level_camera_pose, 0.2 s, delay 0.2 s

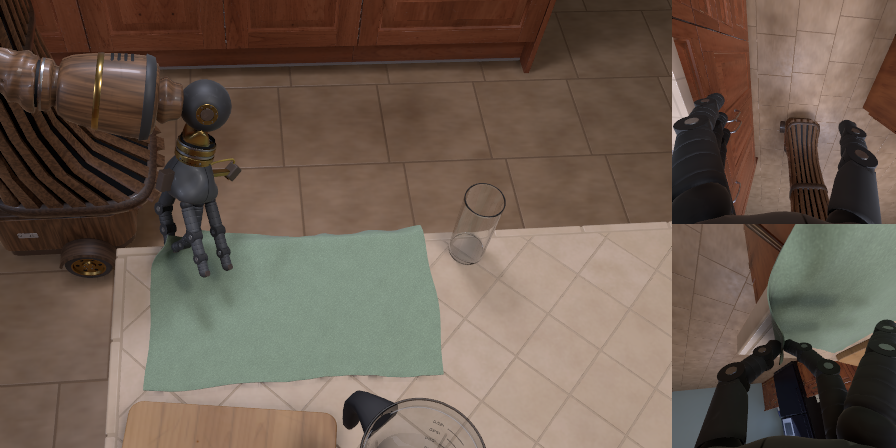R -186 1102 677, -22 85 -48, 71 -20 -68, 0, tips 0 -12 146, 23 99 133, 0 6 148, -23 98 133. L 92 975 1634, 0 100 0, 10 0 -100, 126, tips 0 76 145, 23 -74 147, 0 -74 147, -23 -74 147. Camera 2036, 5 84 55, 100 -6 0
R453776419478585452571480432000t500500500i500500500m500500500r500500500 L523744659500600500510500400126t500500500i500500500m500500500r500500500

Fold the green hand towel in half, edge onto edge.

R457775418480587455575484435000t500514494i500489508m500481490r500490507
